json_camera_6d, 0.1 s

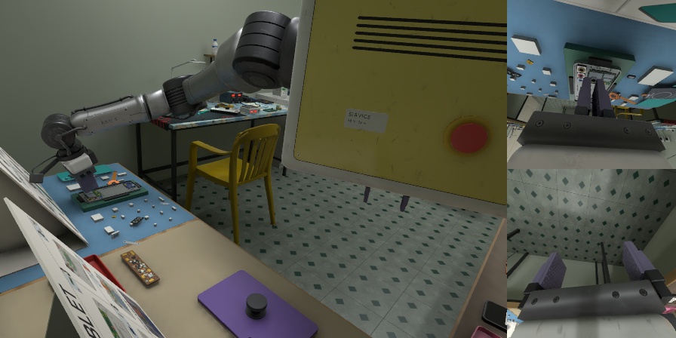R 397 98 945, -9 93 37, 91 22 -34, 94. L -464 46 877, 14 82 56, -71 -31 63, 7. Base. Camera 1310, 9 -93 -37
{"right": {"position": [0.397, 0.098, 0.945], "rotation": [0.397, -0.305, 0.866, 0.914, 0.220, -0.341], "gripper": 0.094}, "left": {"position": [-0.464, 0.046, 0.877], "rotation": [-0.692, 0.484, -0.536, -0.709, -0.313, 0.632], "gripper": 0.007}, "base": [0.000, 0.000, 0.000]}

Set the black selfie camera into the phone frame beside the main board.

{"right": {"position": [0.397, 0.098, 0.945], "rotation": [0.397, -0.305, 0.866, 0.914, 0.220, -0.341], "gripper": 0.094}, "left": {"position": [-0.464, 0.051, 0.879], "rotation": [-0.693, 0.483, -0.535, -0.707, -0.314, 0.633], "gripper": 0.007}, "base": [0.000, 0.000, 0.000]}
